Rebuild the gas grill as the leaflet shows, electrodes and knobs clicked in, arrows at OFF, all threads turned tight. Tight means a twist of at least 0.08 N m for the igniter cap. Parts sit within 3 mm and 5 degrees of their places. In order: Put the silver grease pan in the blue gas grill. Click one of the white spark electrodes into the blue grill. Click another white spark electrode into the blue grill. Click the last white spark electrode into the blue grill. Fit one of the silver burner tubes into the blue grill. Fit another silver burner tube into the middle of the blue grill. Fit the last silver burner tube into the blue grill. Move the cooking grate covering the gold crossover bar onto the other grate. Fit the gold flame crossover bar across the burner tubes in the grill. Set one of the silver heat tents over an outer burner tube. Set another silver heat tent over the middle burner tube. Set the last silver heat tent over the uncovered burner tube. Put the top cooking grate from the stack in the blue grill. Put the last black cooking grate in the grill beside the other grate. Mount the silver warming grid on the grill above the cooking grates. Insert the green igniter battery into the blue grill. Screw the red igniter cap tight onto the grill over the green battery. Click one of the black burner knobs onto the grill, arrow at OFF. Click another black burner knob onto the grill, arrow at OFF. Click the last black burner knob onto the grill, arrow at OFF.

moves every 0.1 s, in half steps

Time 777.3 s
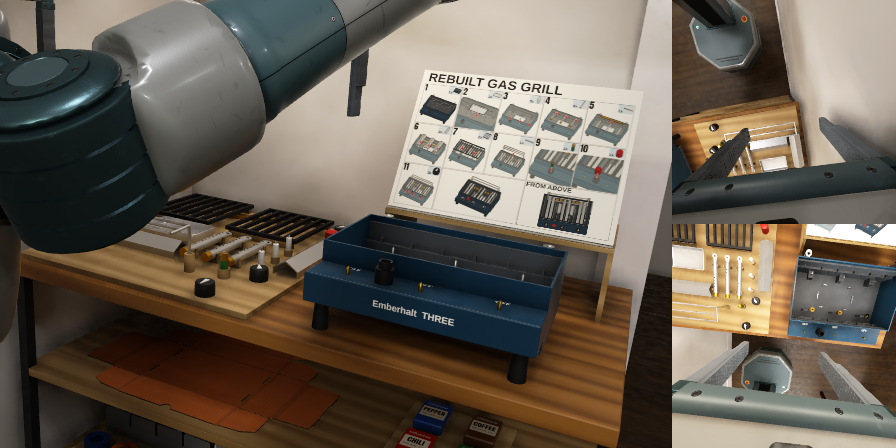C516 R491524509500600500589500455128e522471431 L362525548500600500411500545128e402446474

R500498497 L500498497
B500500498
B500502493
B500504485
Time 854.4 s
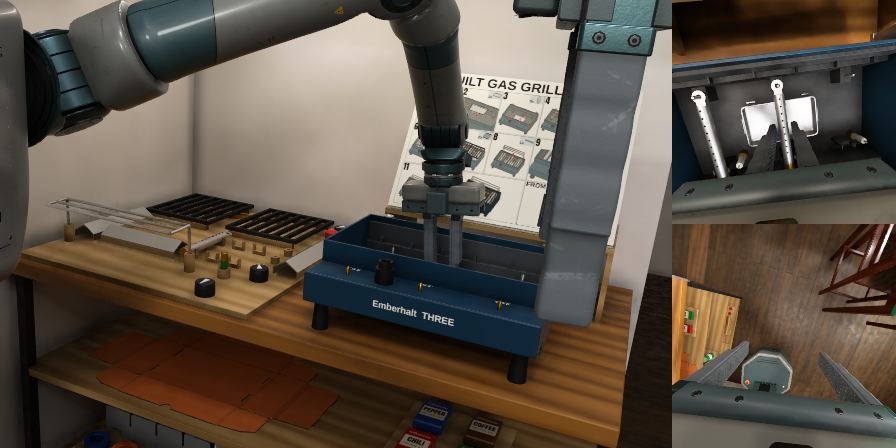C516 R532524338500600500471500404128e460471294 L551595520511599495591488459027e512474466

L496494499
L494484500
L494472500
L494464500
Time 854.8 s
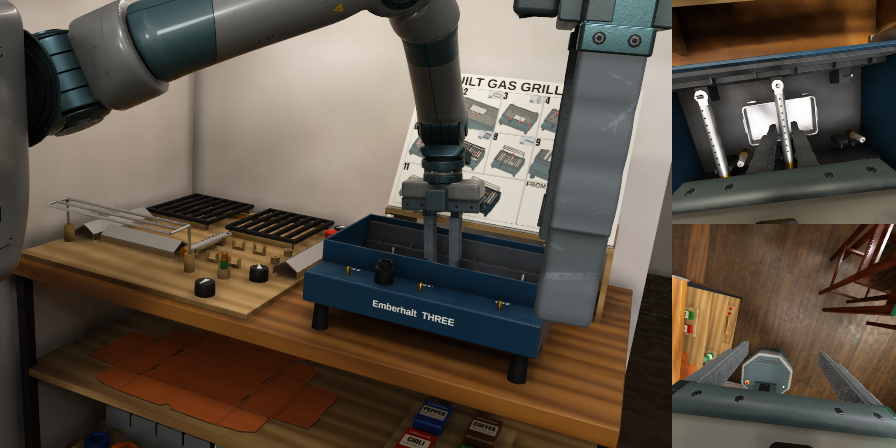C516 R532524338500600500471500404128e460471294 L551594520511599495591488459026e511473466

L493462499
L494460500
L494456500
L494440500e486470489
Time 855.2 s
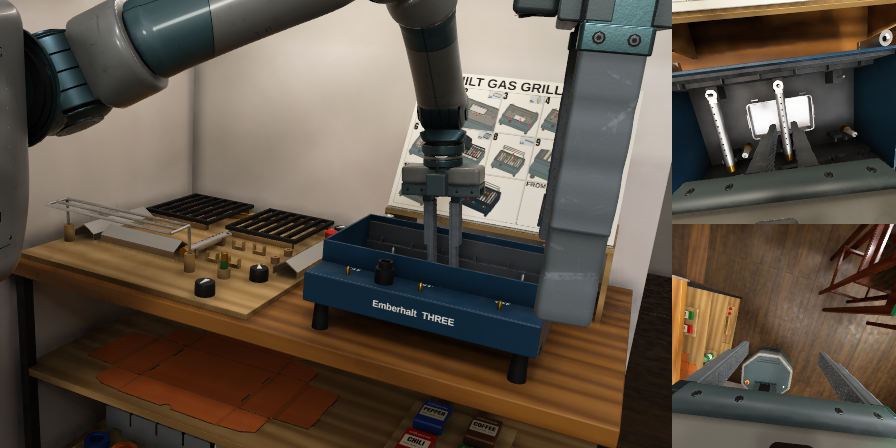C516 R532524338500600500471500404128e460471294 L550587520511599495591488459026e509469464

L486422503e480460489
L458416520501500501500e472448497
L427422537
L400446553501500504500
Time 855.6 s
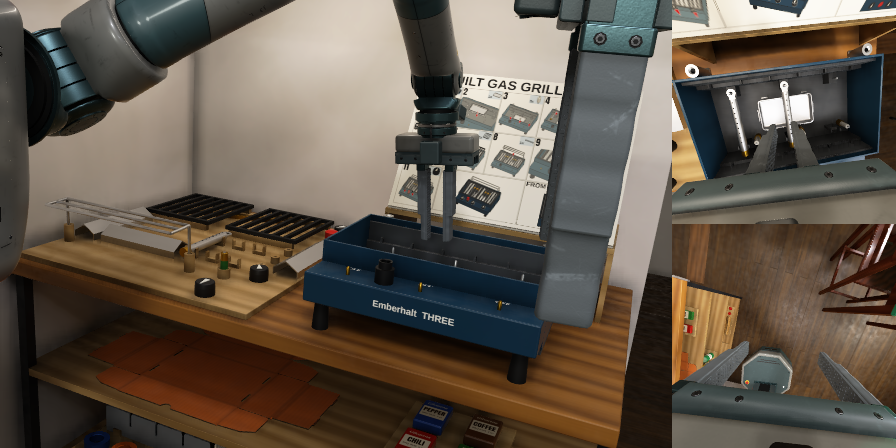C516 R532524338500600500471500404128e460471294 L545574523511599496591488459026e504459464

L384470560
L377490564501500504500
L374496564501500504500
L374498564501500504500e469472565
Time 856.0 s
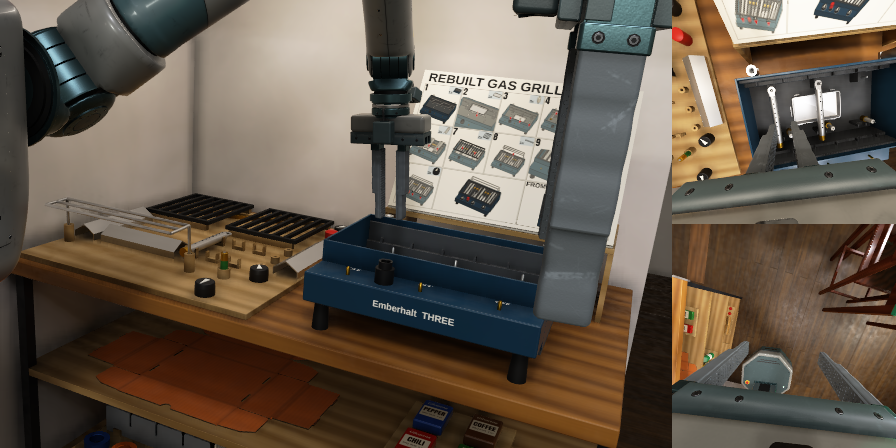C516 R532524338500600500471500404128e460471294 L525571534509600496591490459026e498452473

L374496564501502504506e466474568
L374496564503500506500e465478569
L374498564503500506500e465482567
L374498564503500506500
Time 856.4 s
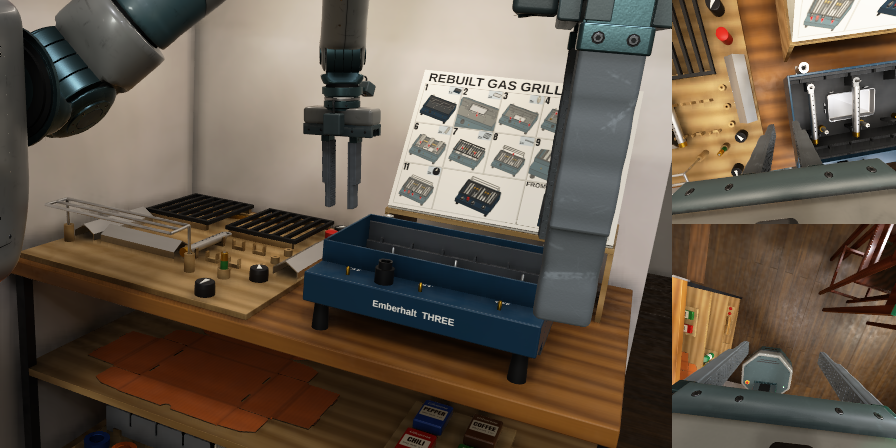C516 R532524338500600500471500404128e460471294 L504571546507600497591492459032e491446486

L374498564
L373496566501500504500
L374498564501500504500
L374498564503500506500
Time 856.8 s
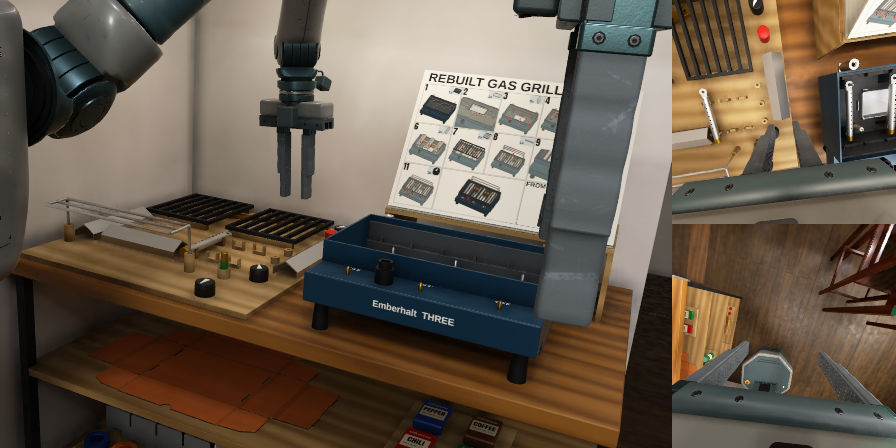C516 R532524338500600500471500404128e460471294 L482571558505600498591494458032e483444499

L374498564503500506500
L374500564503500506500
L374506564
L379520563501500504500
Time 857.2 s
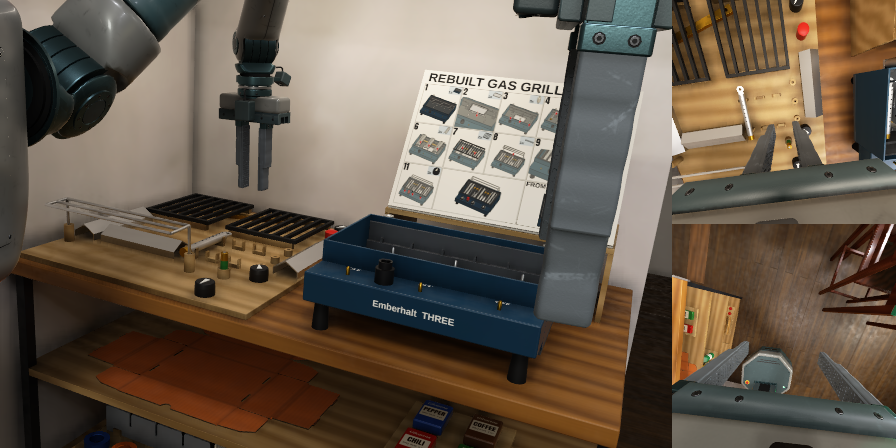C516 R532524338500600500471500404128e460471294 L461571570503600499591497458032e474444513

L384536560501500504500
L400562550e464546585
L420582539503500503500e479560581
L446588526503500503500e488562569
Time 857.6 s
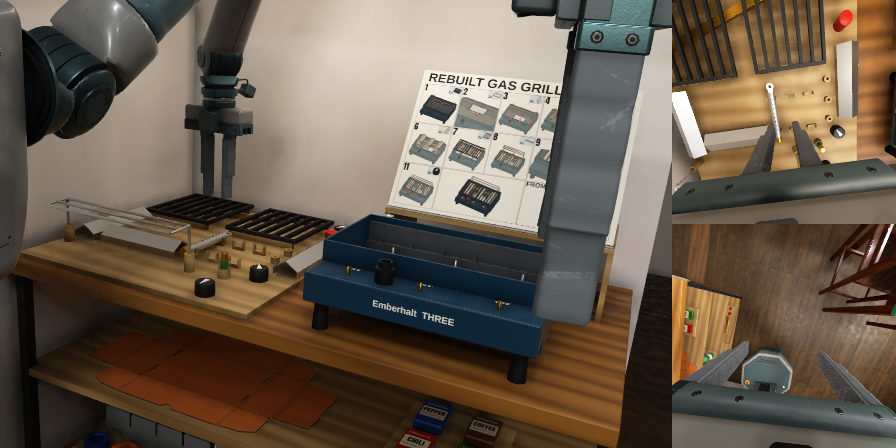C516 R532524338500600500471500404128e460471294 L443581579501600499591498458032e466450528

L469582514503500503500e500558554
L486564506e509548534
L494544500e514538520
L496524499
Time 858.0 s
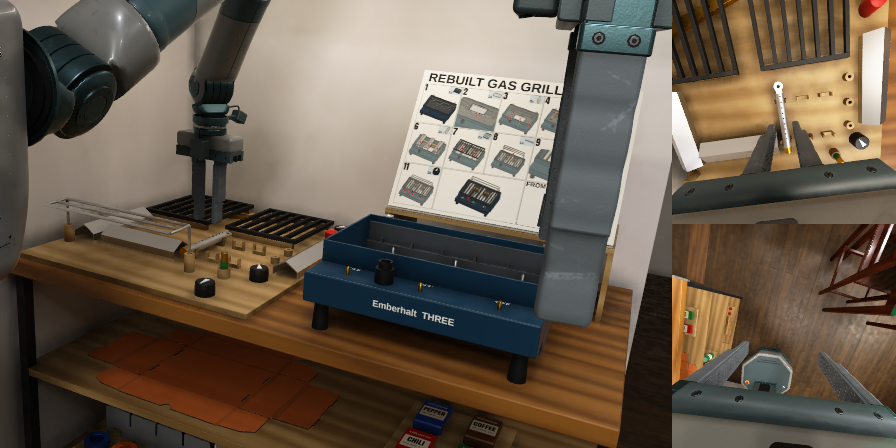C516 R532524338500600500471500404128e460471294 L440593581500600500591500458032e466459536

hold
hold
hold
hold
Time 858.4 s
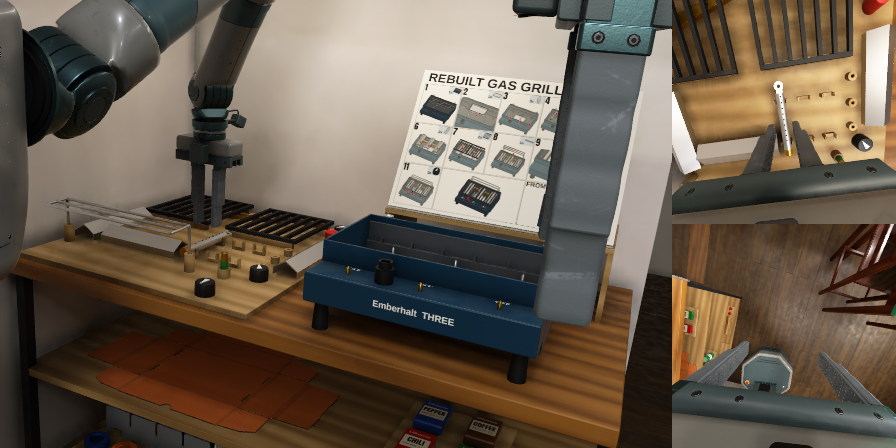C516 R532524338500600500471500404128e460471294 L440595581500600500591500458032e466460537

hold
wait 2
L499514499
L499530499501500501500
L497546497
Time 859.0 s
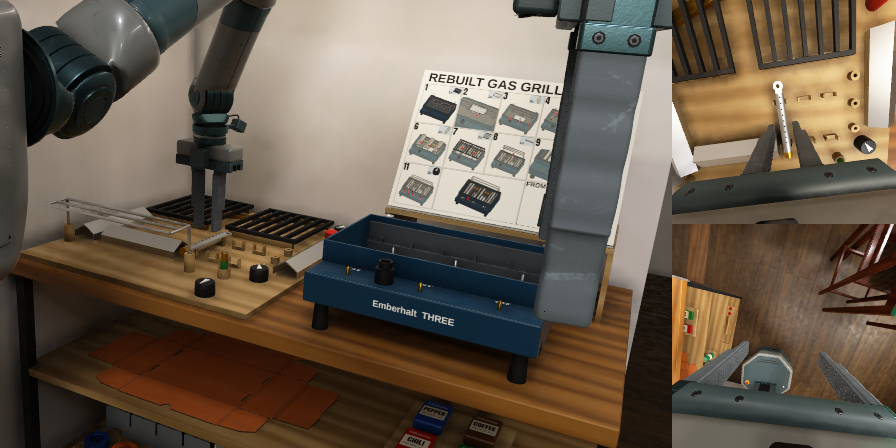C516 R532524338500600500471500404128e460471294 L440598581500600500591500458032e466462538

L497548500
L497542500
L499532499
L497518497
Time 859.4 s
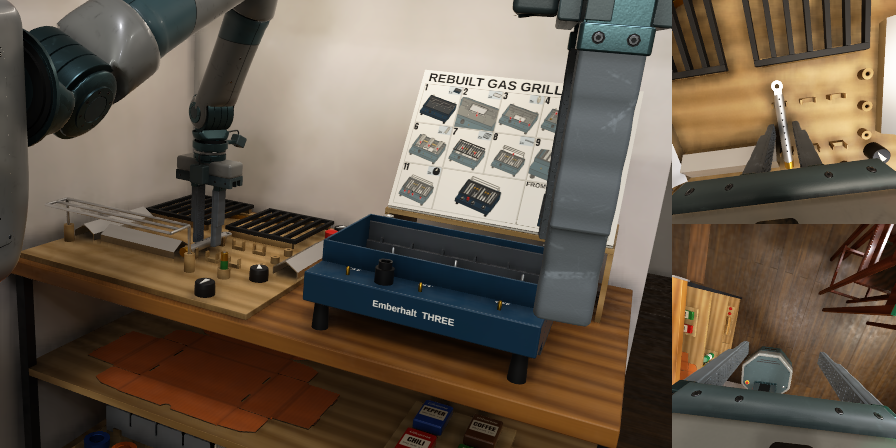C516 R532524338500600500471500404128e460471294 L440605581499600500591501458032e464466542

hold
hold
L499498499500500500468
hold
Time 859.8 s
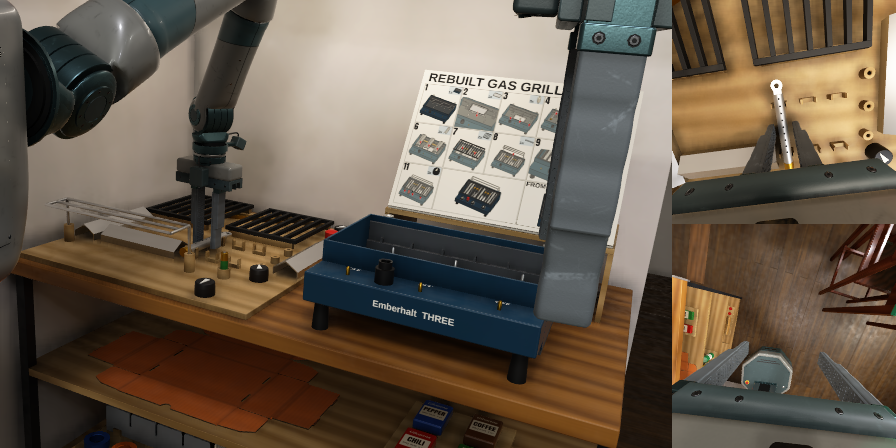C516 R532524338500600500471500404128e460471294 L440606581499600500591501458019e464467542

hold
hold
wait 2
L499482499
L500464500
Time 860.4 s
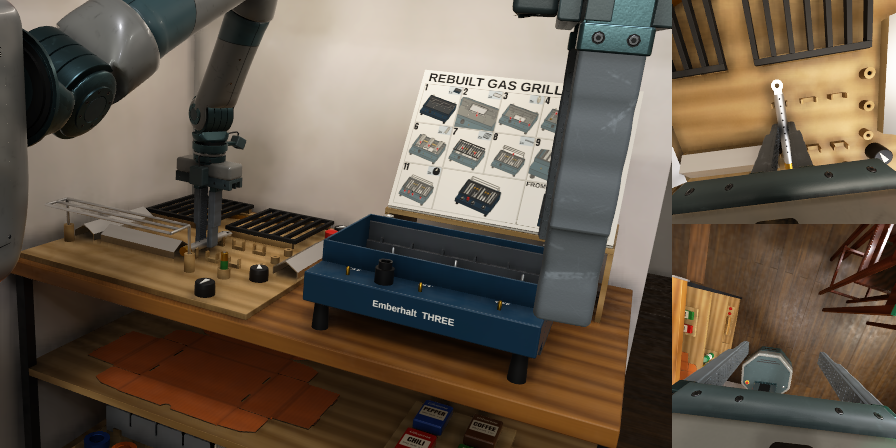C516 R532524338500600500471500404128e460471294 L440605581499600500591501458017e464467542

L503432497
L507408493499500499500
L523388483
L539384474499500499500
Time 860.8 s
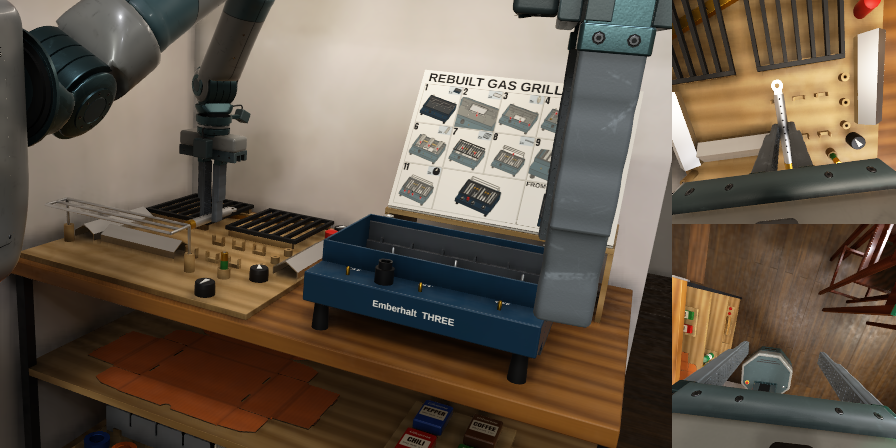C516 R532524338500600500471500404128e460471294 L443589580500600500591500458017e468458534

L565396463499500499500
L585412454497500497500
L599434446
L609452441499500496500
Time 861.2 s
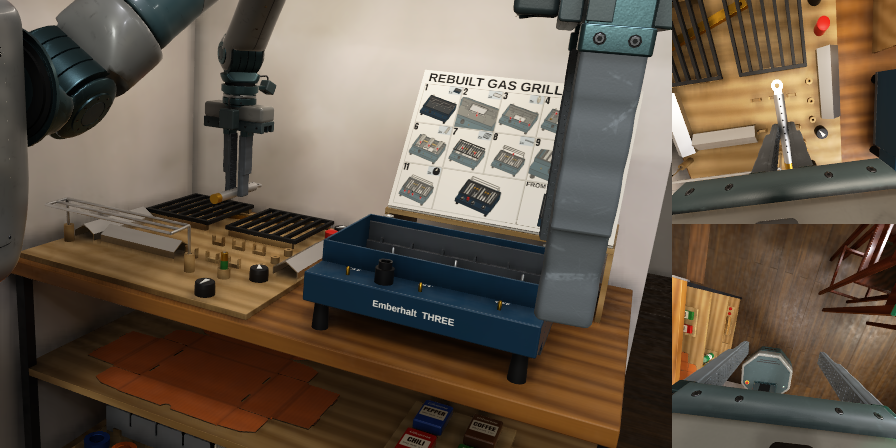C516 R532524338500600500471500404128e460471294 L457575572501600500591499458017e477450517

L613470437499500496500
L617482436499500496500
L617490436499500496500
L618494437499500496500
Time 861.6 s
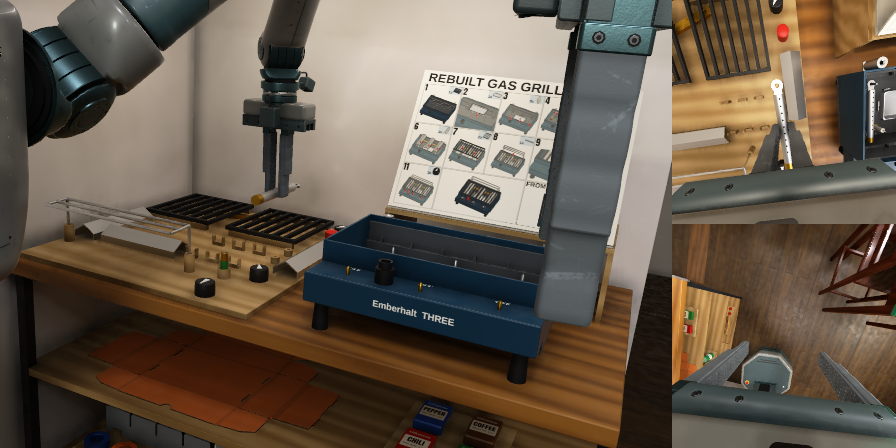C516 R532524338500600500471500404128e460471294 L478572561502600499591497458017e487448501

L618496434
L618496434497500494500
L618498434
L617498436
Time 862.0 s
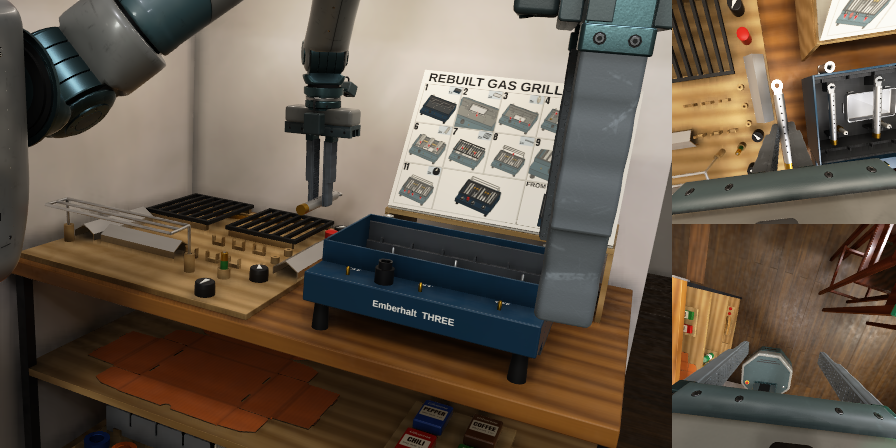C516 R532524338500600500471500404128e460471294 L499572550504600498591495459017e495451486

L618496437499500496500
L620496436
L618496434497500494500
L618496434e528528440
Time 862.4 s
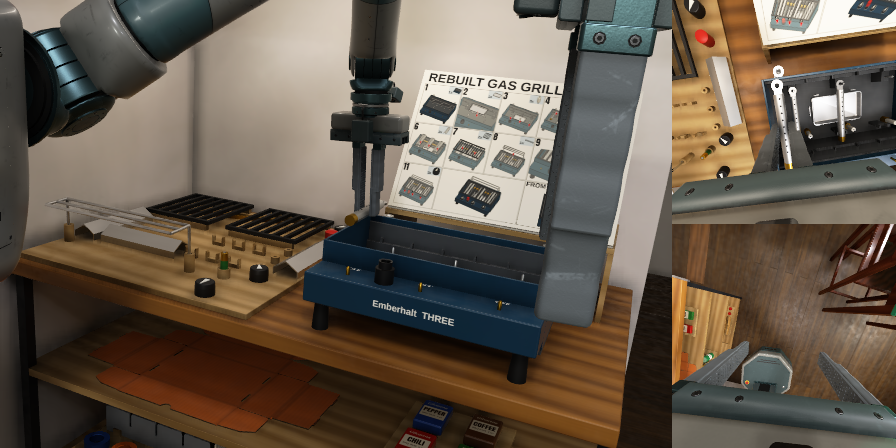C516 R532524338500600500471500404128e460471294 L520572538506600497591494459017e501456473

L617496436
L617496436499502496500
L617498436
L618496434499500496500
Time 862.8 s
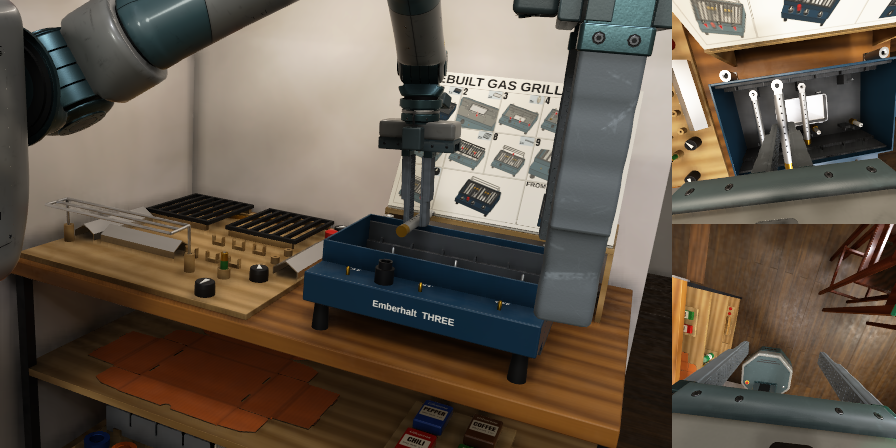C516 R532524338500600500471500404128e460471294 L541572527507600497590492458017e505461463

L618496434499500496500
L618496434497500494500
L617498436
L616502437499500496500
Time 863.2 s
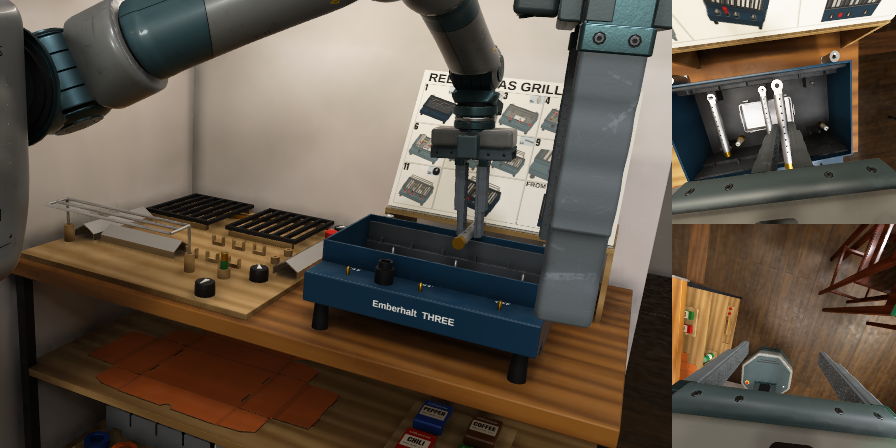C516 R532524338500600500471500404128e460471294 L562572516509600496590490458017e510469456

L609520441499500496500e525562489
L594540447e527566498
L568558463499500496500
L538564479
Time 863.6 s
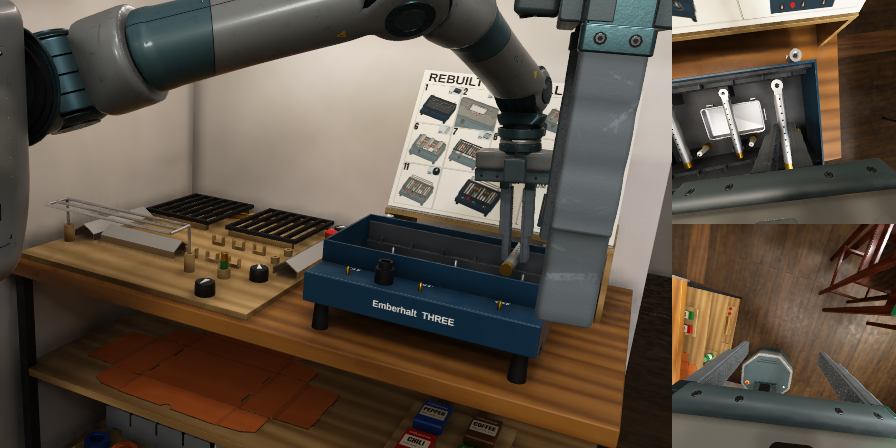C516 R532524338500600500471500404128e460471294 L578579507510599495590489458017e514480455

L514556491
L501540499
L497520500
hold
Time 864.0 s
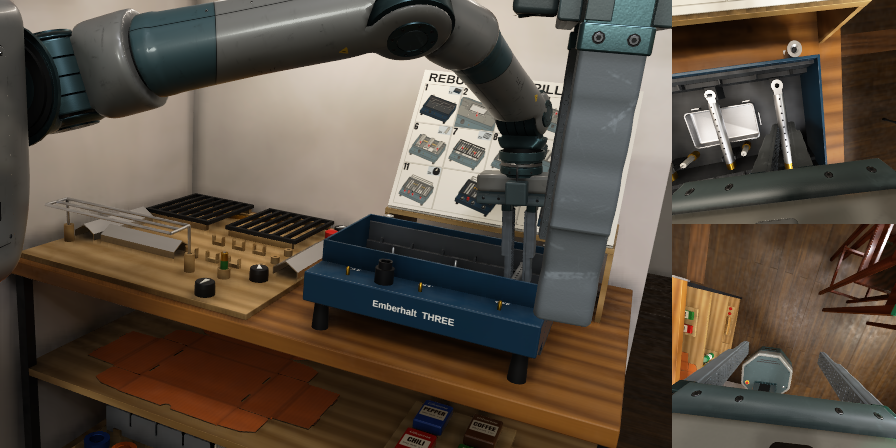C516 R532524338500600500471500404128e460471294 L579587507511599495590488459017e516485455

hold
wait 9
L496498499
L496502499
L496506501
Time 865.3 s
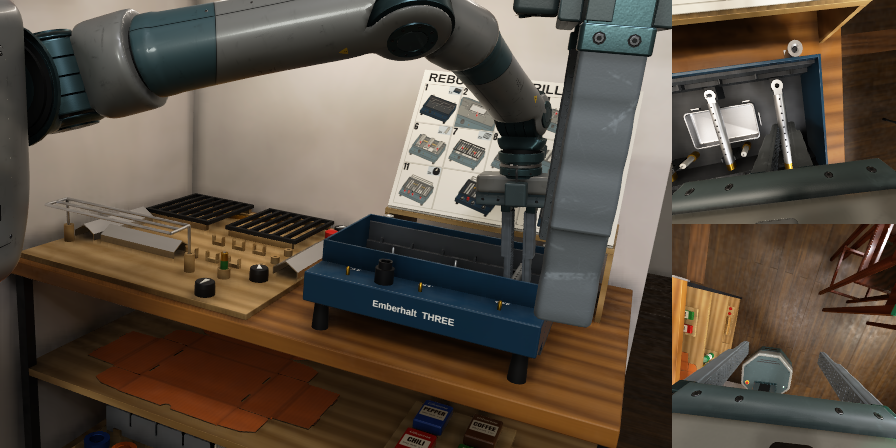C516 R532524338500600500471500404128e460471294 L579587507511599495590488459017e516486455

L497508500
L497508500
L496508499
L496510499
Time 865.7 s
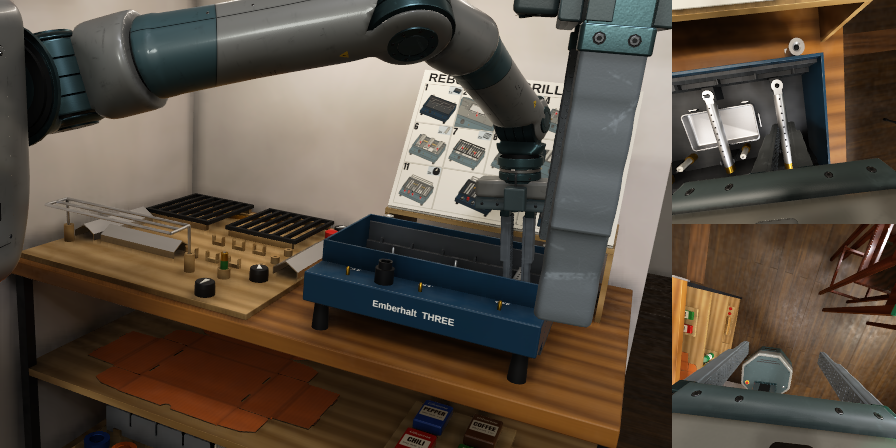C516 R532524338500600500471500404128e460471294 L579589507511599495590488459017e516487455

L496510499
L497510500
L497508500
L499508499
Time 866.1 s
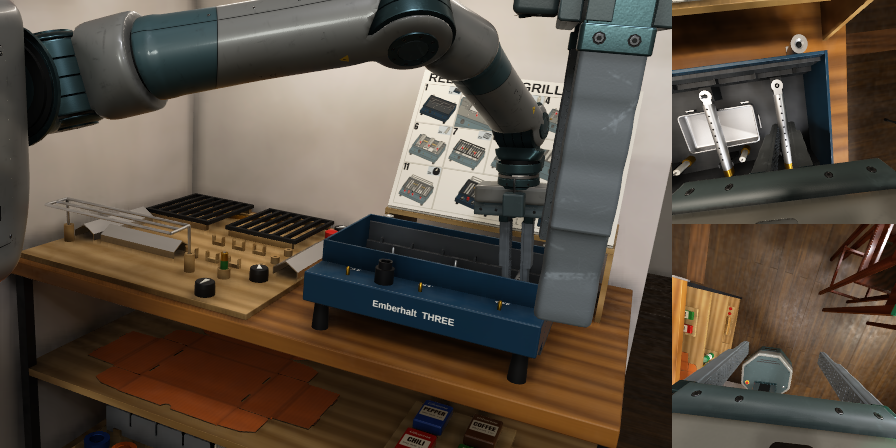C516 R532524338500600500471500404128e460471294 L578591507511599495590488459017e517488456

L497508497
L497510497
L497510500
L497508500
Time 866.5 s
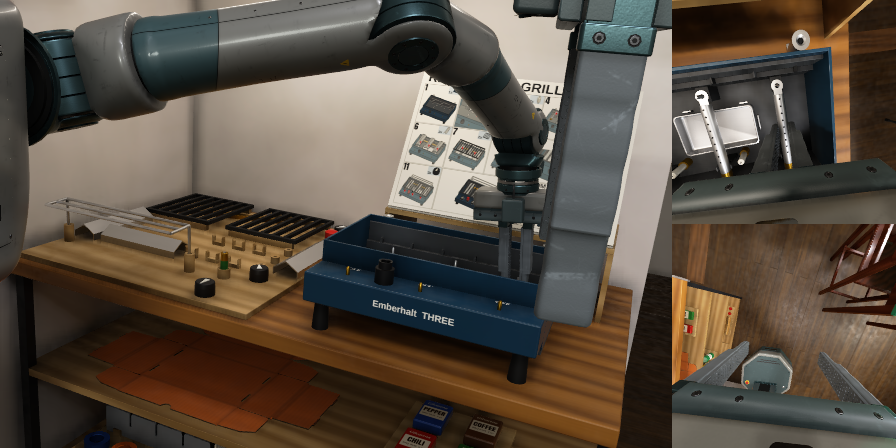C516 R532524338500600500471500404128e460471294 L578594507510599495590488459017e517490456

L497508500
L499506499
hold
hold
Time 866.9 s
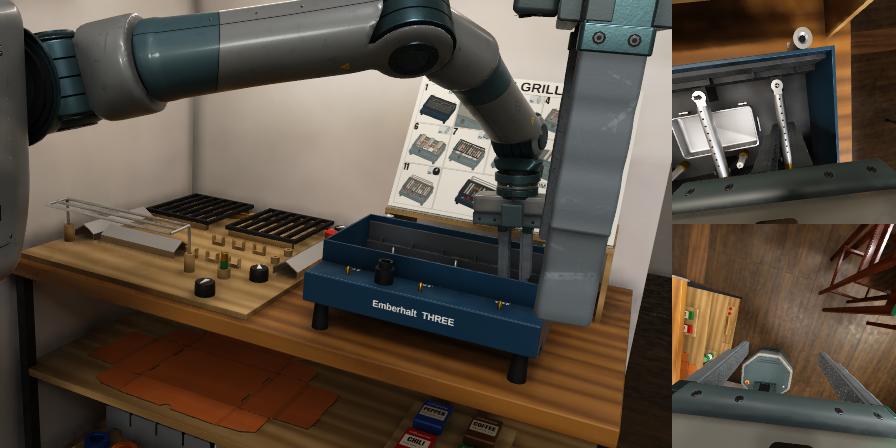C516 R532524338500600500471500404128e460471294 L579595507511599495590488459017e517491456

hold
L496498499
L496498499500500500510
L496498499500500500509
hold
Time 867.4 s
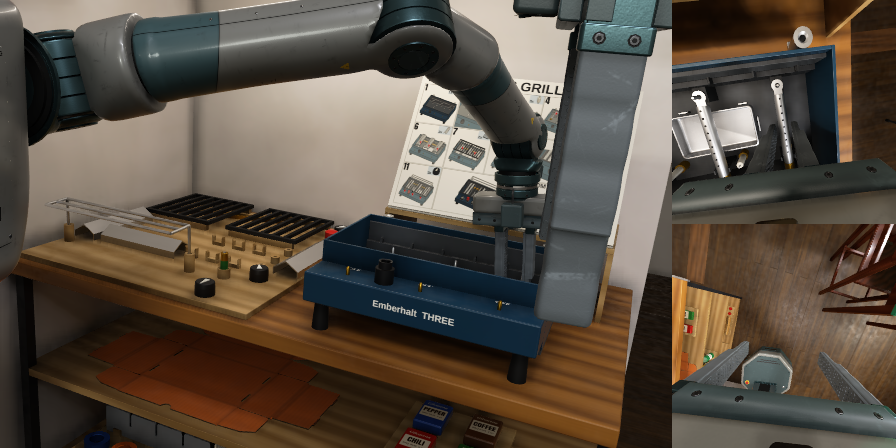C516 R532524338500600500471500404128e460471294 L578595507511599495590488459026e517491456

hold
L499496499
L499484499
L497468500
L496442501
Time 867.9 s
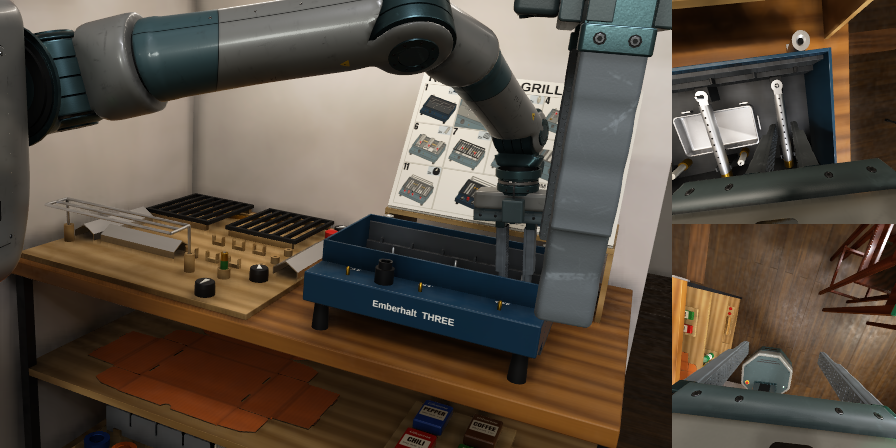C516 R532524338500600500471500404128e460471294 L579592507511599495590488459026e517490456

L490422504501500501500
L472406520
L449406540e479436513
L424424563e478436528
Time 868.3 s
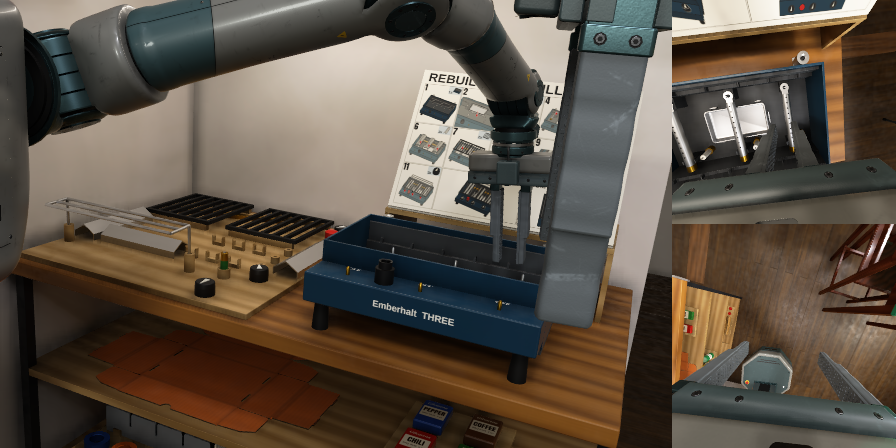C516 R532525338500600500471500404128e460471294 L573577512510599496590489458026e514480455

L408450578500500503500e479446538
L399474585e483460545
L396488588e485468552
L394496590e486474557
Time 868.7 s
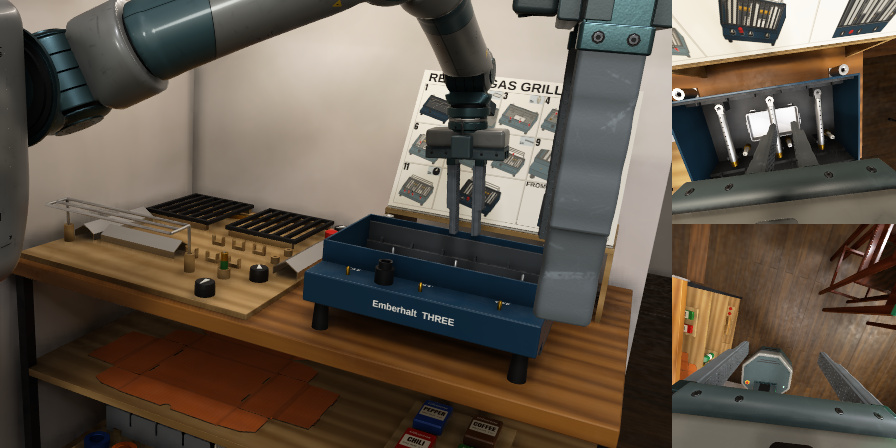C516 R532524338500600500471500404128e460471294 L557573527509599495590489458026e510470463

L394498590503498503500e485476561
L394496590e485480564
L393496588501500504500
L393496591
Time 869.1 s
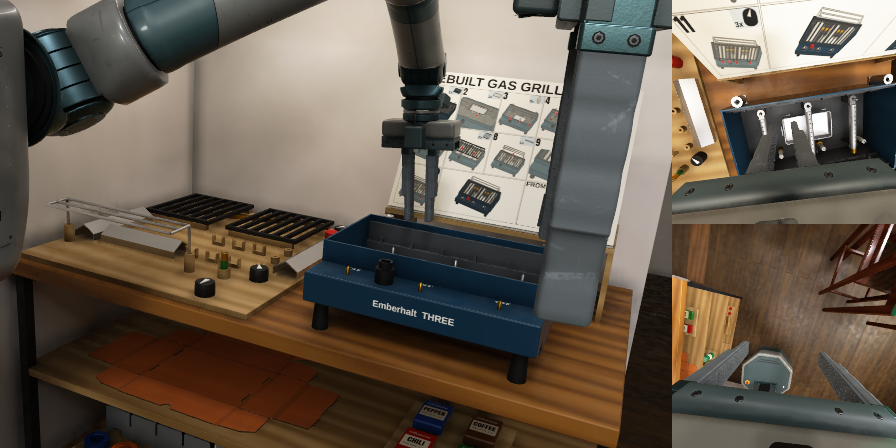C516 R532524338500600500471500404128e460471294 L539573543508600496591491459026e507465475

L393498588501500504500
L394498590
L393496588503500503540
L394496590503500503540
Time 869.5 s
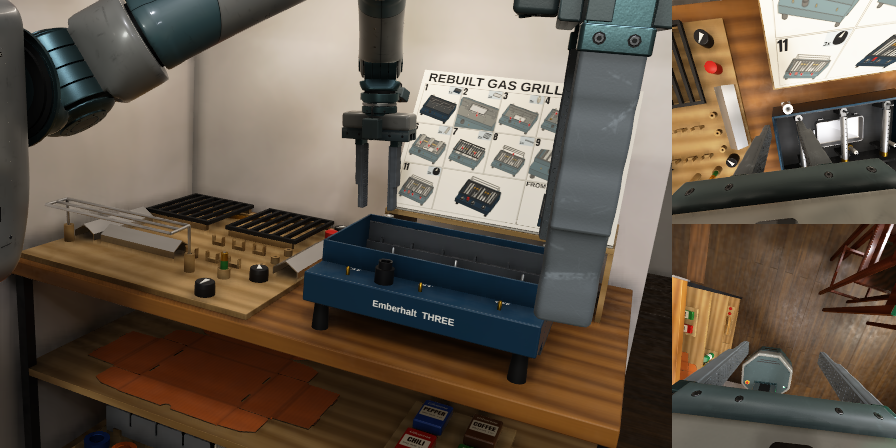C516 R532524338500600500471500404128e460471294 L521573559507600497591493459062e502463488

L393496588503500503526
L394498590
L394498590e462500584
L394498590500500503500e458502585
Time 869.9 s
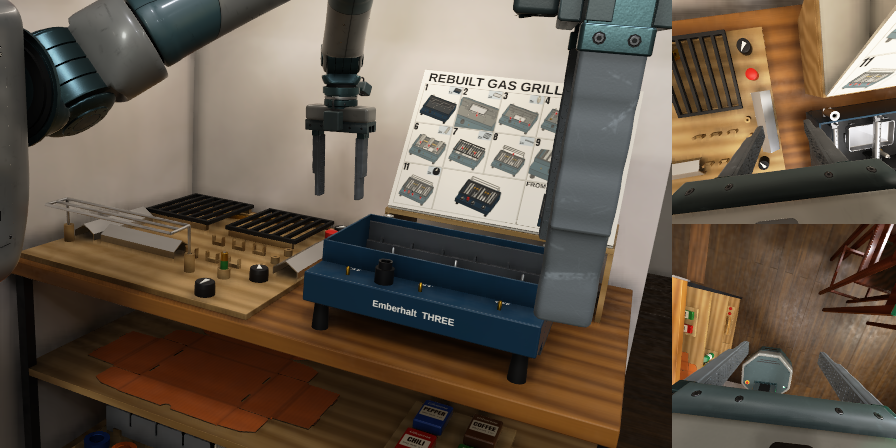C516 R532524338500600500471500404128e460471294 L503573575506600497591494458073e496462502

L394496587501500504500
L394496587
L396496588
L393498588503500503500
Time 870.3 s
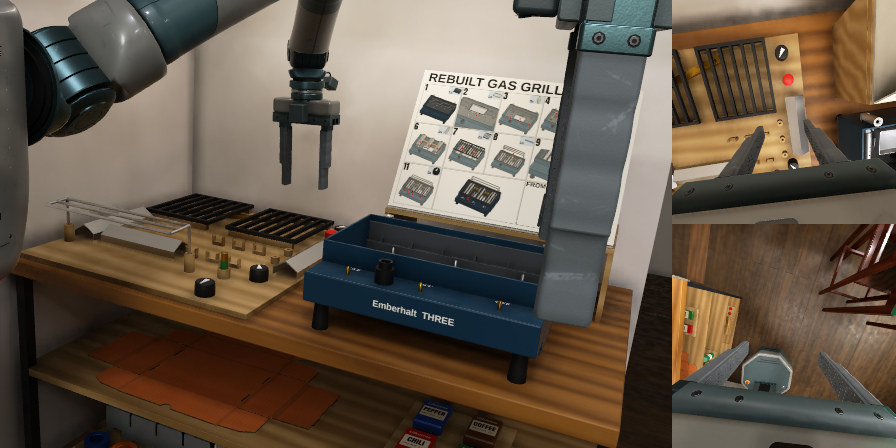C516 R532524338500600500471500404128e460471294 L485573591504600497591495458073e488463517

L394498590
L394498590
L394496590501500501500
L393496588503500503500
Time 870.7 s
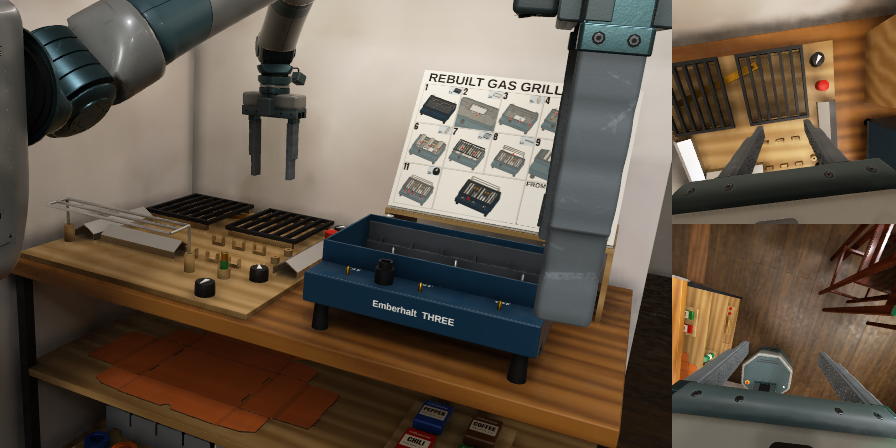C516 R532524338500600500471500404128e460471294 L467573607503600498591496458073e478467531

L393498588
L396498588503500503500
L396498588
L394498590
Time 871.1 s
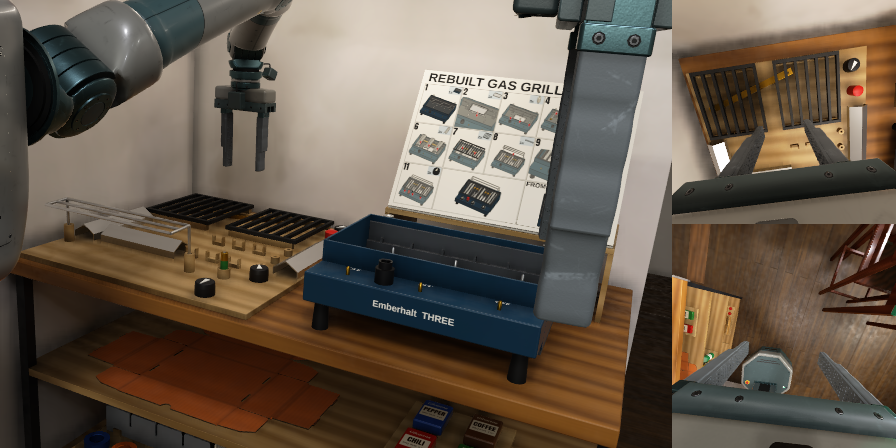C516 R532524338500600500471500404128e460471294 L450572623502600499591498458073e467474545

L394500590503500503500
L396510588
L400522584e428606567
L411548573e435628560
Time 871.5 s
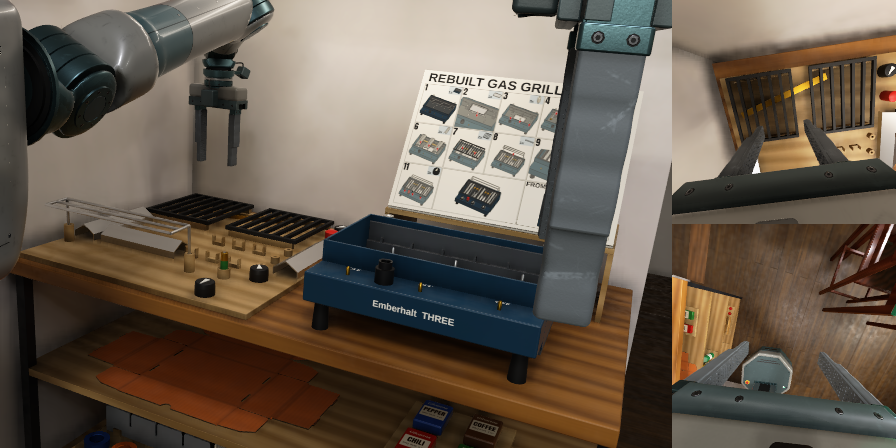C516 R532524338500600500471500404128e460471294 L432575639501600499591499459073e454488557

L425570561503500503500
L451582541
L472578523
L487560510
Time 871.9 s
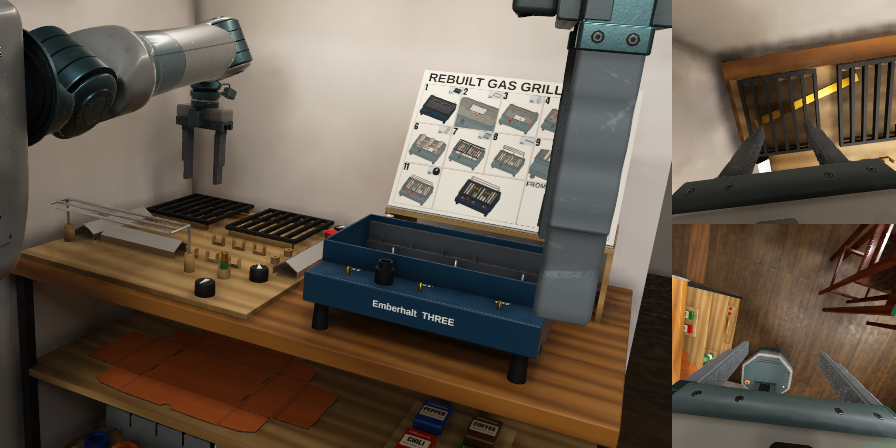C516 R532524338500600500471500404128e460471294 L424589646500600499591500459073e445506564

L494540503
L497522500
hold
hold
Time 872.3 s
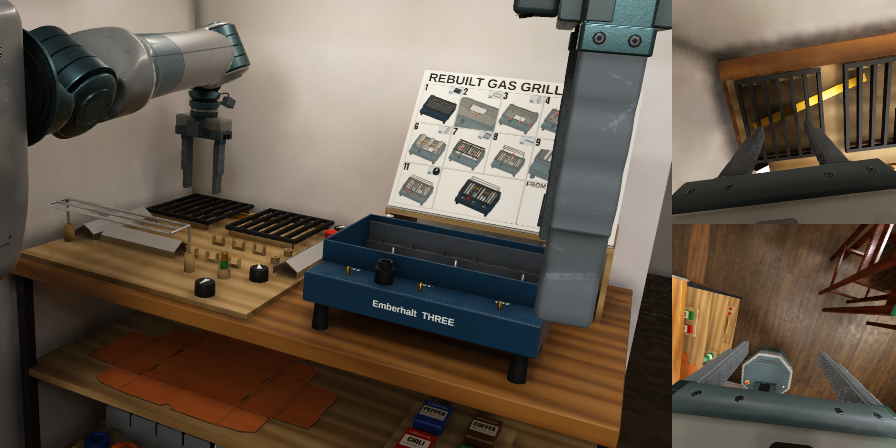C516 R532524338500600500471500404128e460471294 L424593646500600500591500459073e444509565

L496498499
hold
hold
hold
L499498499
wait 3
L499514501
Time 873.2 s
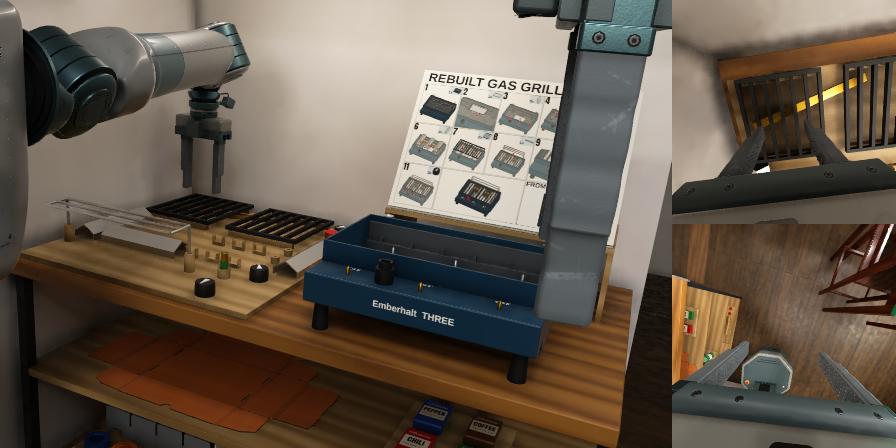C516 R532524338500600500471500404128e460471294 L424593646500600500591500459073e444509565

L500532503499500499500
L499548501
L500554500
L500546500
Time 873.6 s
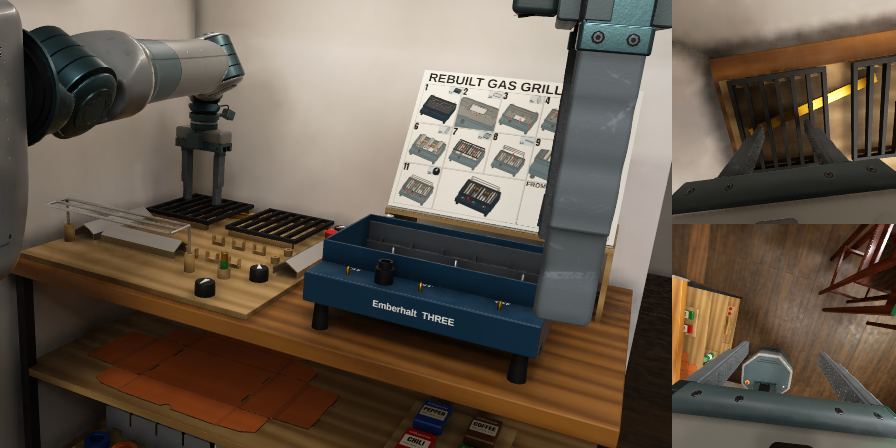C516 R532524338500600500471500404128e460471294 L424601646500600499591500459073e441514566

L499534499
L499518499
hold
hold
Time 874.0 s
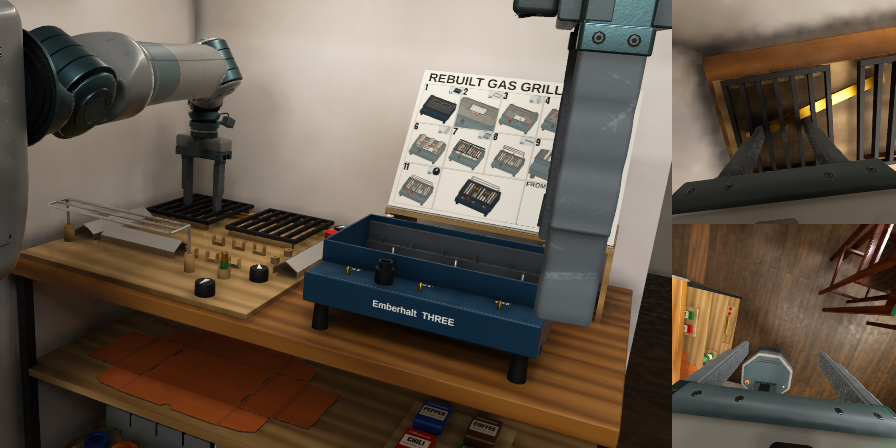C516 R532524338500600500471500404128e460471294 L425605646500600500591500459073e440516566

L497498497500500500460
L497498497500500500460
L499498499500500500460
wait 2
L499496499501500499460
